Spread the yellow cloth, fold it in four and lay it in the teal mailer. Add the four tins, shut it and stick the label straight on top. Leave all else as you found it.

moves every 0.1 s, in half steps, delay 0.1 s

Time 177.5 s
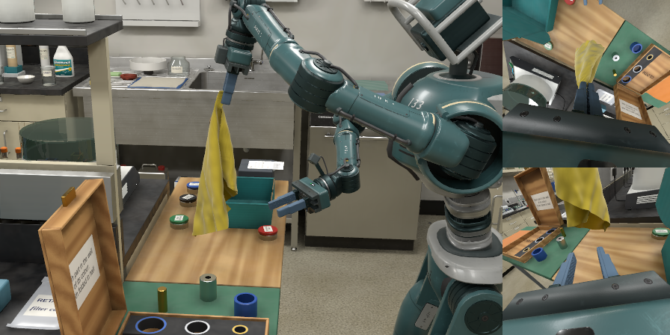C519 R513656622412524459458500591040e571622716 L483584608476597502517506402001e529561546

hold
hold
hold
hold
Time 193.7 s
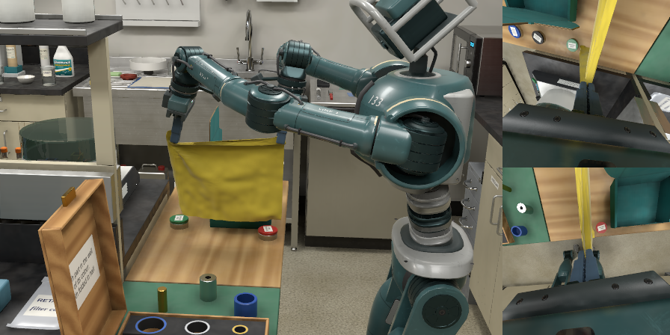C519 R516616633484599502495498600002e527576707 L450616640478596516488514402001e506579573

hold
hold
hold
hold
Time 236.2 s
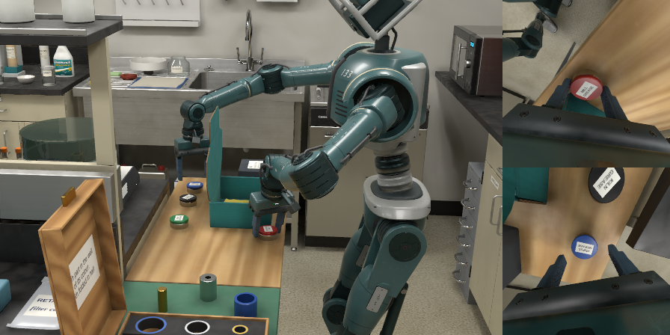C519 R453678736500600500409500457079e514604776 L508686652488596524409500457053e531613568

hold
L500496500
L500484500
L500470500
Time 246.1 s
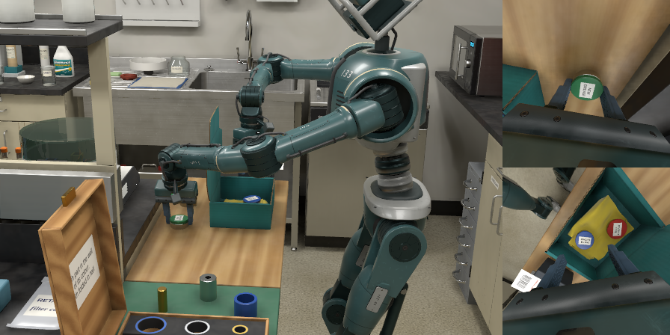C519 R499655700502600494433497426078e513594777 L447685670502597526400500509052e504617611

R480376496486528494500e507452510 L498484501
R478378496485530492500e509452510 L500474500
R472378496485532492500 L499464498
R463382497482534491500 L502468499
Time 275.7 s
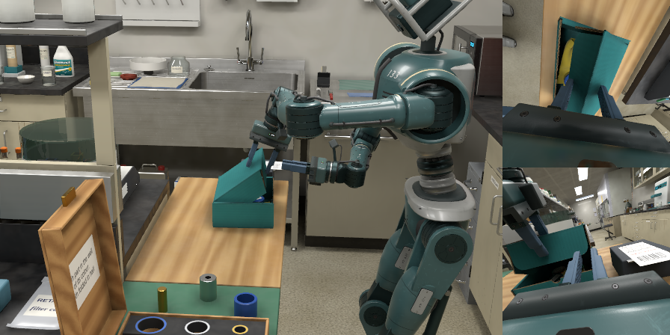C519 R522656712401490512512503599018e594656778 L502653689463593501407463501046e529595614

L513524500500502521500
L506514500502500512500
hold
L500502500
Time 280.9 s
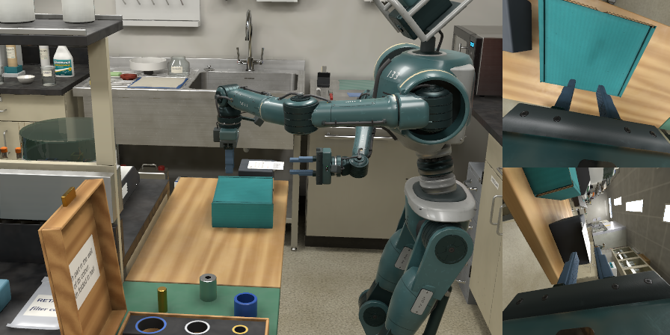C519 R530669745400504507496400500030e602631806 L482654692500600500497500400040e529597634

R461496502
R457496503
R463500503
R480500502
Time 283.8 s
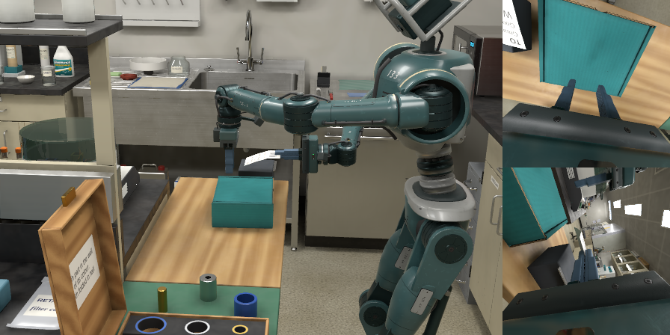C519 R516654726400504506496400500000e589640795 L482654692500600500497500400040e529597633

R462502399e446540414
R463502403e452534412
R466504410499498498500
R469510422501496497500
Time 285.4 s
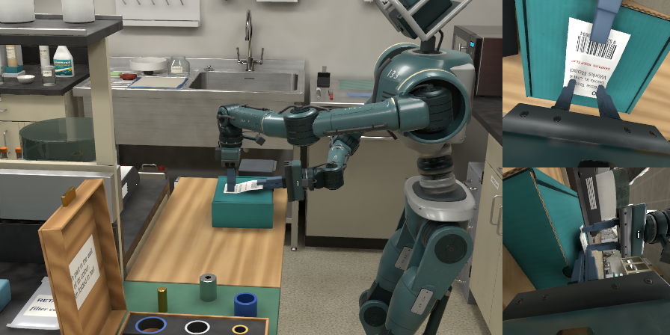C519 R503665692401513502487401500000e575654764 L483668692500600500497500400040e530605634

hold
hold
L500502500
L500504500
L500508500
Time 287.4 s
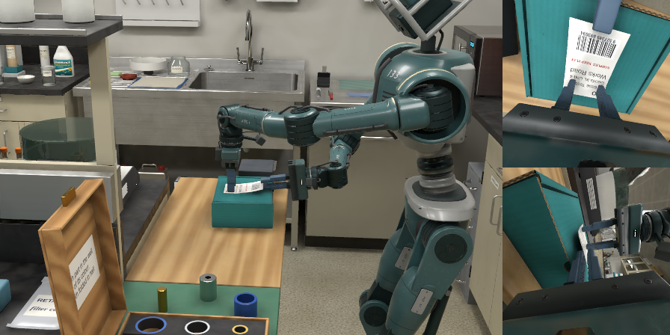C519 R507665692401514502486401500008e575654765 L483668692500600500497500400039e530605634

R573490498 L546482498
R566492498 L547498498
R549494497 L529516497
R527496500e506502500 L513522500
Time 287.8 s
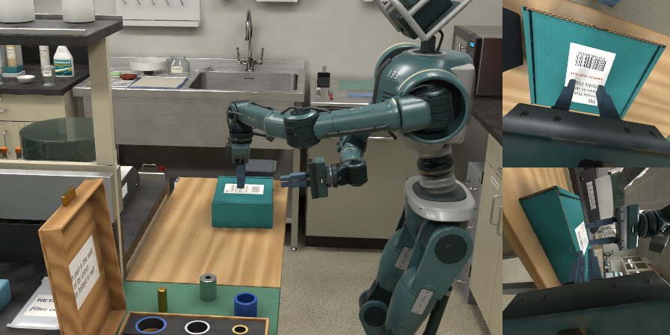C519 R522663691401514502486401500008e582657766 L491665692500600500497500400040e529605628

R510500499 L503518501
L500512500
R500500500
hold
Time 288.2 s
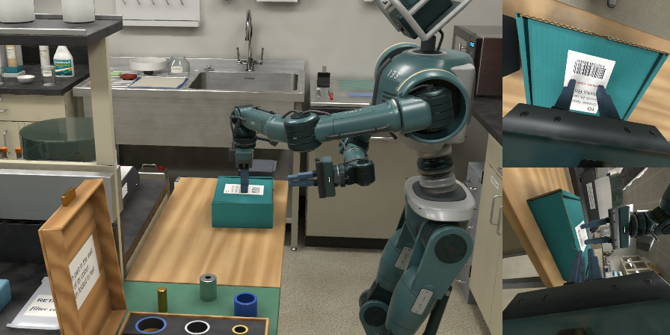C519 R526662691401514502486401500008e582657765 L493669692500600500497500400039e530606627

hold
L502502499
L508488500
L525478499
L546480498
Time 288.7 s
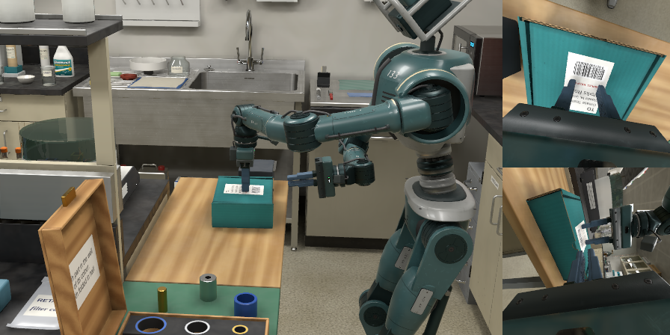C519 R526662691401514502486401500008e582658766 L494667692500600500497500400040e530606627

L546496498e500496479
L527514498e501502489
L511522501
L504520501
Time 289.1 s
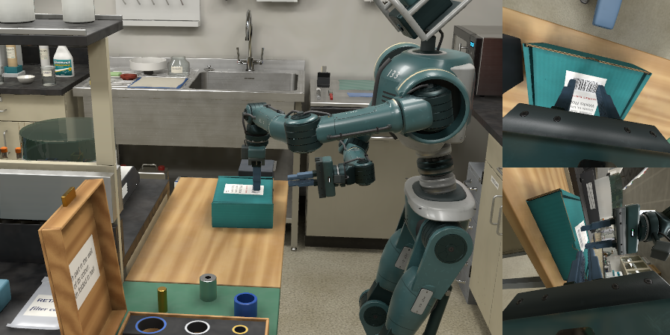C519 R526662691401514502486401500008e582657766 L502667692500600500497500400040e530606623

L502512499
hold
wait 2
L500496500
L500480500
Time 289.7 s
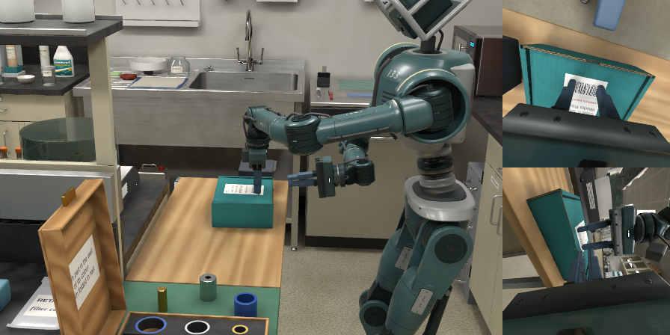C519 R526662691401514502486401500008e582657766 L502669692500600500497500400040e530607622

L505454494
L514428483
L520418471
L525424461e500460454
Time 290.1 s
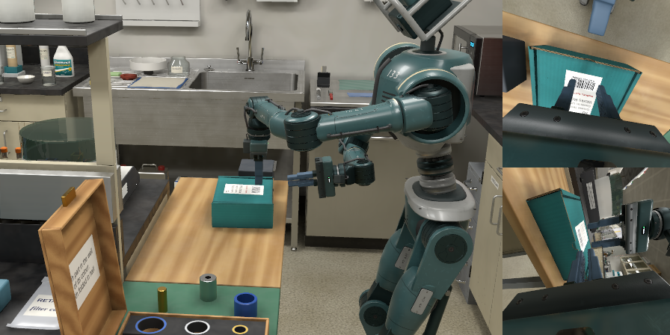C519 R526662691401514502486401500008e582657766 L504659690500600500497500400040e529603620

L523448466
L512476484
hold
hold
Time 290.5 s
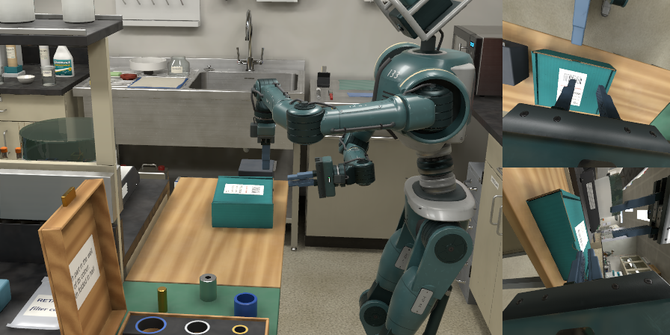C519 R526662691401514502486401500008e582657766 L508648684500600500497500400040e530597612

hold
R503494518500500500540 L502492480500498500510
R506486538500500500540 L506482460
R508484546500500500537 L507476454
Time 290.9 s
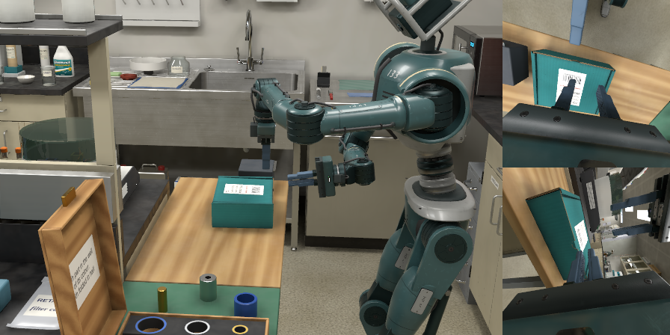C519 R526662693401514502486401501013e583657767 L508647682500600500498500400042e530597611

R508484546 L507478456
R505484544 L504488474
R506486540501500502500
R503492524e501486525
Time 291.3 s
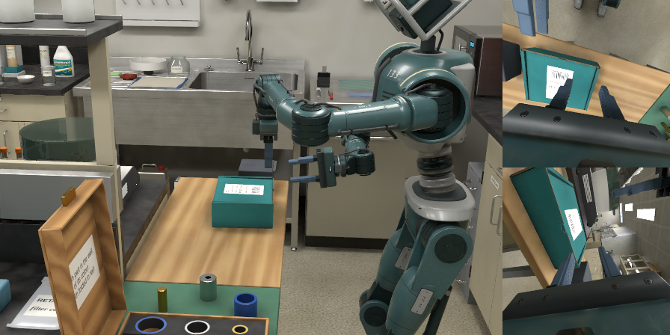C519 R527658703401514502486401500049e586653777 L510643674500600500498500400050e532595602

R500498508e495494510
R500500500
hold
hold
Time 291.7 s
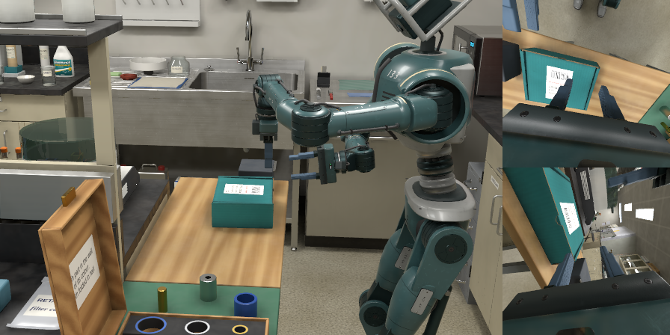C519 R528657706401514502486401500050e586651780 L510643674500600500498500400050e532595603

hold
hold
hold
hold
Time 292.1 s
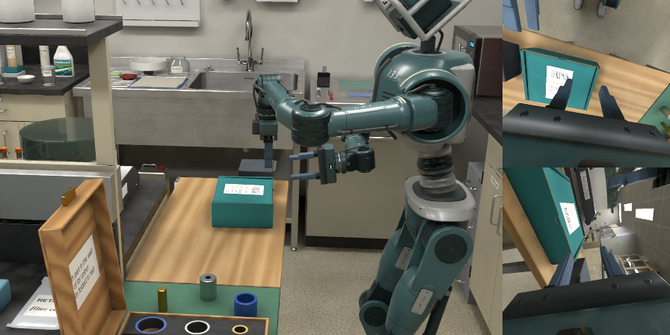C519 R528657706401514502486401500050e586651780 L510643674500600500498500400050e532595603

hold
hold
hold
hold
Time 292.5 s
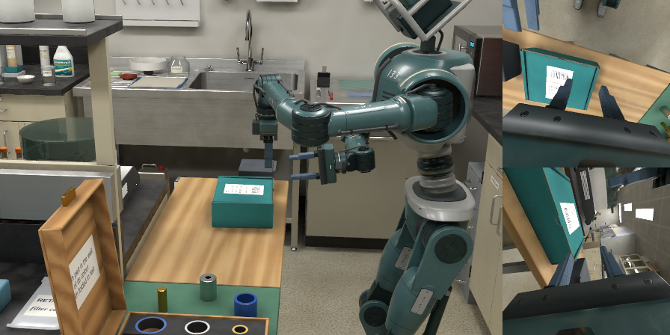C519 R528657706401514502486401500050e586651780 L510643674500600500498500400050e532595603

done
